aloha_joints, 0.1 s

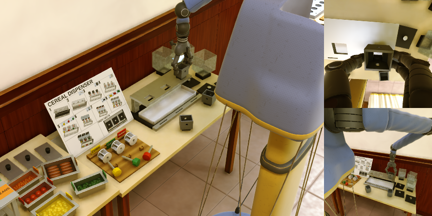R joints 89 47 -123 101 -57 -7 -126, 696 -347 201, -1 0 -100, -3 -100 0, 63, tips 0 -43 176, 15 43 178, -15 43 178. Torso joints 946. Base. Camera -559 1402 1522, 50 -62 -60, -78 -63 1
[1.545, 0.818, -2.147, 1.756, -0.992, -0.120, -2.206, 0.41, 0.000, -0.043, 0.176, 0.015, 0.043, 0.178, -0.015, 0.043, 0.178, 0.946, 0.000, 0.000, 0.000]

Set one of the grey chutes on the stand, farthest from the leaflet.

[1.537, 0.816, -2.148, 1.752, -0.985, -0.125, -2.208, 0.32, 0.000, -0.023, 0.171, 0.015, 0.027, 0.175, -0.015, 0.028, 0.175, 0.946, 0.000, 0.000, 0.000]
